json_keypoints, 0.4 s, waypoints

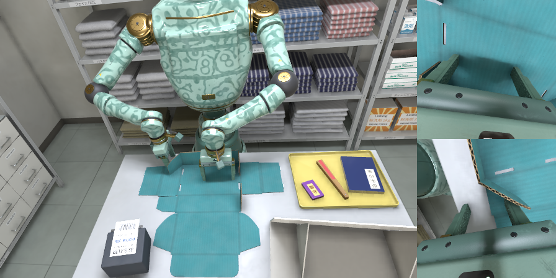R 386 -161 25, 0 14 -99, 100 -1 0, 65. L 474 35 16, 10 0 -100, 0 -100 0, 100. Base. Camera 1160 119 827, -74 -11 -66, -4 99 -11
{"right": {"points": [386.5, -177.3, 144.1, 343.8, -160.4, 25.4, 428.4, -160.9, 25.1]}, "left": {"points": [462.6, 35.2, 135.1, 473.9, -24.6, 15.6, 474.4, 95.1, 15.7]}, "base": [0.0, 0.0, 0.000]}

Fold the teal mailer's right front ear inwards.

{"right": {"points": [408.6, -136.4, 143.5, 366.1, -118.6, 24.9, 450.9, -119.3, 24.7]}, "left": {"points": [463.0, 34.1, 127.7, 474.2, -25.0, 7.7, 474.6, 95.4, 8.9]}, "base": [0.1, 0.4, 0.000]}
